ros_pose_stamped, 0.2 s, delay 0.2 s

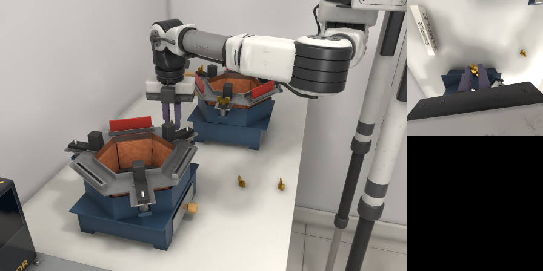R 618 195 923, 0 0 -100, -98 -17 0, 14. Base. Camera 306 975 1369, 25 -83 -50, -96 -28 0
pose: {position: {x: 0.6181, y: 0.1949, z: 0.9226}, orientation: {x: -0.766, y: 0.642, z: -0.001, w: 0.001}}
gripper: {position: 0.0138}
base: {forward: 0.0000, left: 0.0000, turn_left: 0.000}

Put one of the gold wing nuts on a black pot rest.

pose: {position: {x: 0.6708, y: 0.2507, z: 0.9989}, orientation: {x: -0.840, y: 0.542, z: -0.001, w: 0.001}}
gripper: {position: 0.0004}
base: {forward: -0.0001, left: -0.0001, turn_left: 0.000}
